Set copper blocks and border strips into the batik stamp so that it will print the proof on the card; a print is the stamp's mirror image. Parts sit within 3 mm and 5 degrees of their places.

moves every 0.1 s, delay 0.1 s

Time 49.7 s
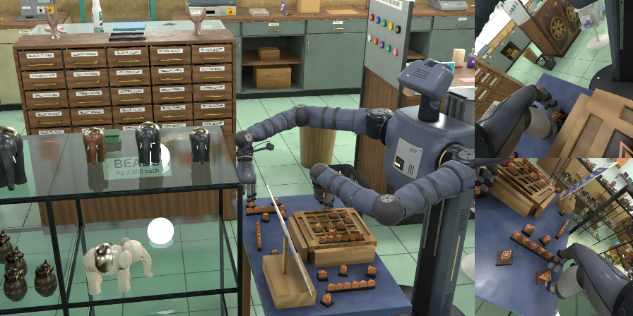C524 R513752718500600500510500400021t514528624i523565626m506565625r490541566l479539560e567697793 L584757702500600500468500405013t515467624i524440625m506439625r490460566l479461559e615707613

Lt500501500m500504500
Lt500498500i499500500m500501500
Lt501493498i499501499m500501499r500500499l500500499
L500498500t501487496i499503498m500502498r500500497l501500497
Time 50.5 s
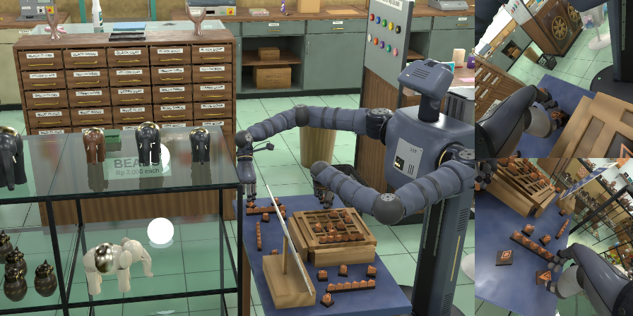C524 R513752718500600500510500400021t514528624i523565626m506565625r490541566l479539560e567697793 L584752702500600500472500404008t515464624i524442625m506441625r490460563l479461556e615704611

L501472494501483500500r500500497l500500498e507479483
L501476492501482500500r500500497l500500498
L501480490500482500500
L501482488500482500500r500499498l500499498
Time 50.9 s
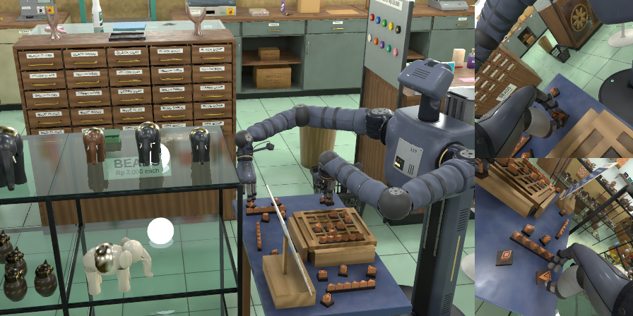C524 R513752718500600500510500400021t514528624i523565626m506565625r490541566l479539560e567697793 L585741699500600501498501400008t515465624i524442625m506441625r490460559l479461553e618696603

L501485486501481500500
L501489484501481500500
L501492482500482500500r500499499l500499499
L501494482500482500500e515486484
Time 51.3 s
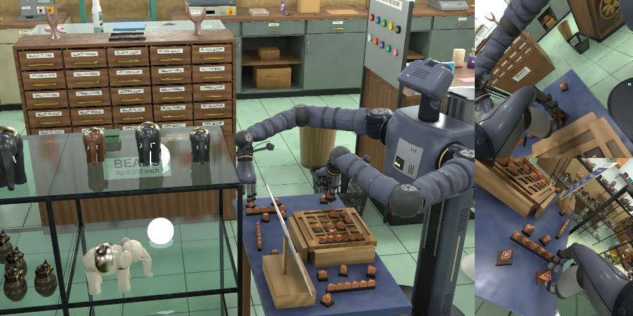C524 R513752718500600500510500400021t514528624i523565626m506565625r490541566l479539560e567697793 L585735692499600501526501403008t515465624i524442625m506441625r490459558l479460552e625690595

L501495482500482500500e516485484
L501496482500482500500r499499499l500499499
L501496481500482500500
L501496481500482500500
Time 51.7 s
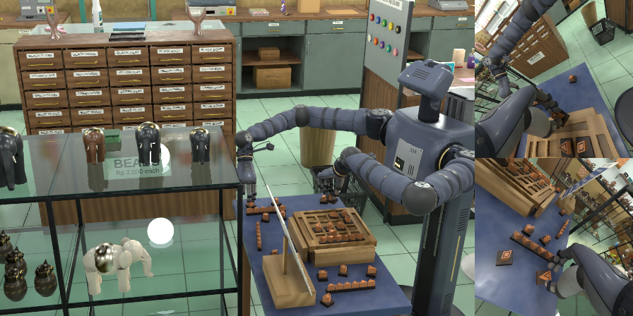C524 R513752718500600500510500400021t514528624i523565626m506565625r490541566l479539560e567697793 L585733684499600501551502414008t515465624i524442625m506441625r490458556l478458551e631685589

L502497481500482500500
R500500500 L502497481500481500500
L501496480500481500500
L501496479500482500500
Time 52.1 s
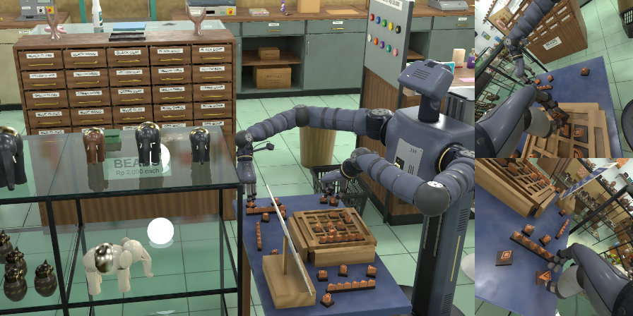C524 R513752718500600500510500400021t514528624i523565626m506565625r490541566l479539560e567697793 L586732676498600501573502431008t515465624i524442625m506441625r490458556l478458551e638683584

L501498477500482500500
L501502477500482500500
L502509479500482500500
L502516482500484500500
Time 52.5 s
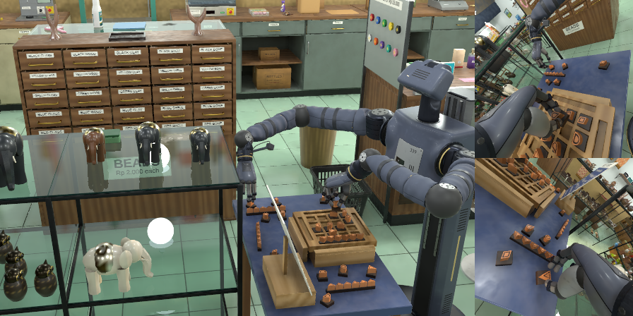C524 R513752718500600500510500400021t514528624i523565626m506565625r490541566l479539560e567697793 L586732666498600501589502454008t515465624i524442625m506441625r490458556l478458551e644683580

L500518488500489500500e504506497
L500516496499494500500e499504499
L500508500499497500500e497503501
hold
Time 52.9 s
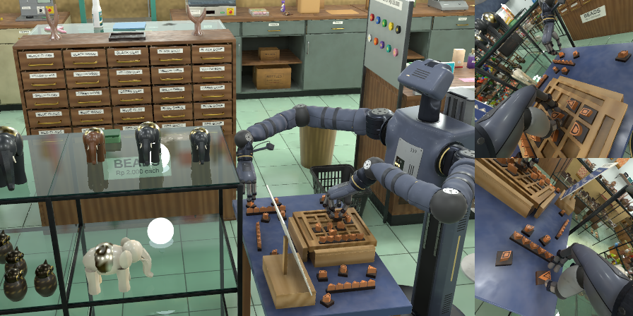C524 R513752718500600500510500400021t514528624i523565626m506565625r490541566l479539560e567697793 L586739662498600501594502467008t515465624i524442625m506441625r490458556l478458551e644686580

L500500500
hold
R500501500t501505500i500495500m500497501
R500508500m500496501 L501502500501502501500
R500514500500499500500t500505500i500494500m500496500 L502504500501503501500
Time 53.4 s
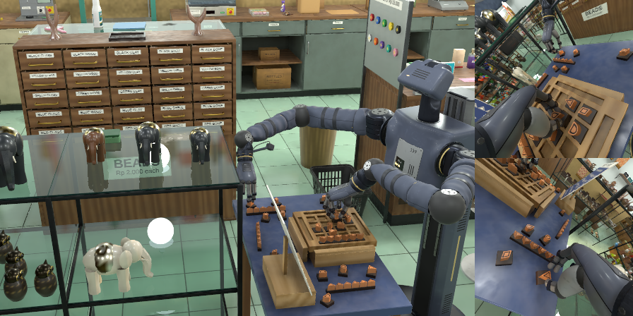C524 R513754718500600500510500400015t515532625i523562626m506563626r490541566l479539560e567698793 L586740662497600501594503467008t515465624i524442625m506441625r490458556l478458551e645686579

R500512500t500505500i500494500m500494500 L502507499
R500507500t500505500i500494500m500494500 L501508499
Rt500503500m500495500 L500507500
Rt500500499i500500499m500494499 L500506500
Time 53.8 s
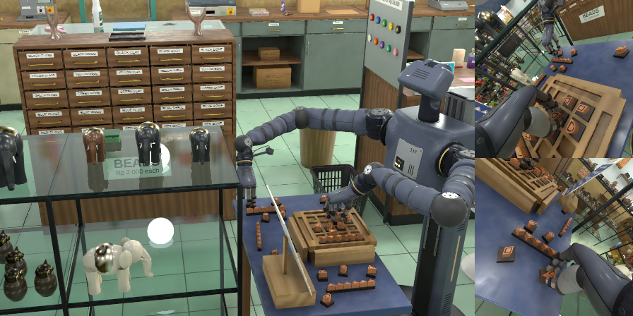C524 R513757718500600500511500401007t515535625i524557626m506557626r490541566l479539560e566699793 L587743662497600501594503465008t515464624i524442625m506441625r490458556l478458551e645689579

Rm500493499 L500504500
Rt500506499i499496499m500498499
Rt501512498i499493499m500499499r500500499l500501498
Rt501513497m500499498r500500497l500500497
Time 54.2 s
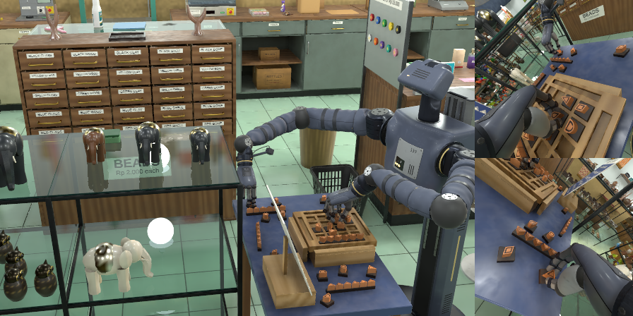C524 R513757718500600500511500401006t515535625i524557626m506555626r490541565l479539559e566699793 L587743662497600501594504465008t515464624i524442625m506441625r490458556l478458551e645689579

R500499500i499493498 Lt500493498i499504499m500504498r500499500
R501492499500499500500t501510497m500496498r500500497l501500497 L500501500t500498499i500501499m500501499
R504483497500498500500i498492497r500500497 L500500500t500501500i500499500m500499500r500501500
R516477487500495500500e500489501 L500499500t500502500i500498500m500498500r500501500
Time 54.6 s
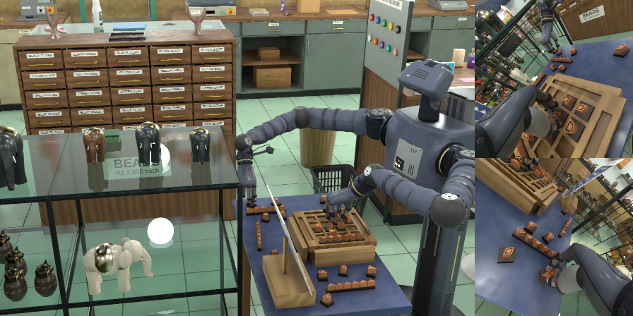C524 R514754718500600500512500401005t514536625i525556626m506556626r490541562l479539556e567698793 L587743662497600501594503465010t515465624i524441625m506440625r490458556l478458551e645689579

R530476477500492500500t502509497r500500497l500500498e499488500 L500497500t500503500i500497500m500497500
R538480471500490500500e498490498 L501491499t500504500i500496500m500496500
R542485469500488500500r500500497l500500498 L501484496500502500500
R542487468500486499500 L500484479500507500500i500497500r500500503l500502504
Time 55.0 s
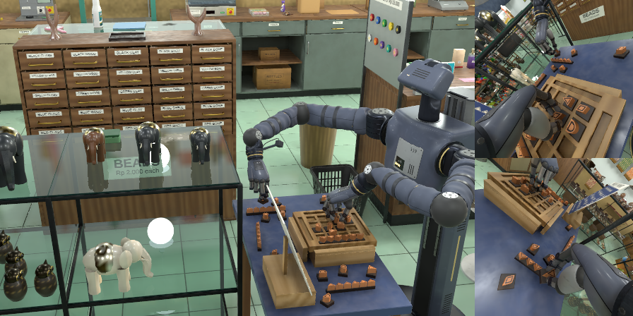C524 R529745706499600500526500404005t514536625i525556626m506555625r491540559l479539553e566694792 L587740661497600501593503464018t515470624i524437625m506436625r490458556l478458551e646687578

R542487468500485499500 L500489461500511500500t500501500i500498500m500499500r500501504l500501503
R542487468499485500500t502511497r499501499l500501499 L500495452500514500500t500501500r500501508l501502506
R542487468499484500500t502510497e491494481 L500498451500517500500l501501502
R541488470500484499500l500501499 L500500454500518499500l500500502
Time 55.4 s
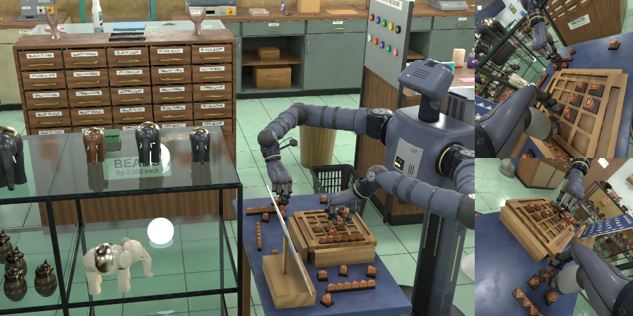C524 R547740692500600499548500412005t514536625i525556626m506555625r490541557l479540552e562692785 L587737643498600502584503446020t515471624i524435625m506435625r490460564l478460556e664686571

R539488470500484499500t503510497r500502499l500501499 L500501457499518499500r500500502l500500502
R540488469499483499500 L500501459499518500500
R541488469499483499500e490495468 L500500459499519500500r500500501
R541488470500483500500e492493464 L501500460499519500500l500500502e504502500
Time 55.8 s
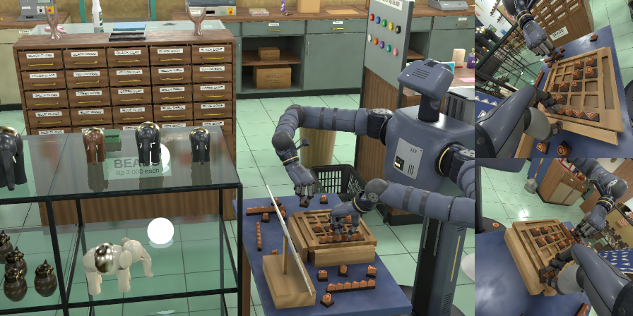C524 R565734679501600499568499427005t515536625i525556626m506555625r490543556l478541551e558691772 L587737624499600501567502426020t515471624i524435625m506435625r490460566l478460558e672689569

R540488470500484500500e493494461 L501500460500519500500e502500501
R541488469500485499500e495495459 L500501460500519500500l501500501e496505501
R541488468500485499500e497495457 L500501459499519500500
R542489468499486500500e500494455 L500505457499518500500e489507502
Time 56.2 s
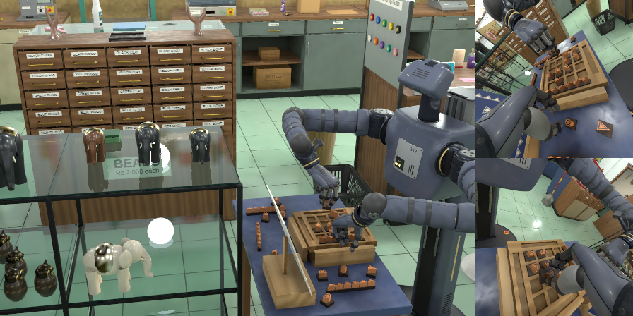C524 R582729665501600500584499445005t515536625i525556626m506555625r490543556l478541551e556688754 L587737607499600502543502410020t515471624i524435625m506435625r490460566l479460559e672690569

R541495469499487500500e503497455 L500512458499517500500e488508503
R534512475500489499500t502511496i498492497e504507461 L500526467499516499500
R524526481500491499500t502510497m500497499e503514473 L499533477498514500500
R512530491499494499500t502511497e503515485 L500532489498509500500
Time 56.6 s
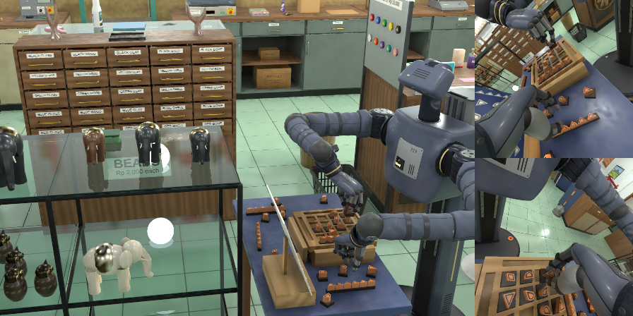C524 R597733654502600500592498460005t515536624i525556626m506555625r490543556l478541551e557690737 L587747592500600501521501402020t515471624i524435625m506435625r490460566l479460559e666694571

R504521498499497500500e501513496 L500521497499505500500
R501510501t503510497e500508501 L500509500
Re500502500
L500500500
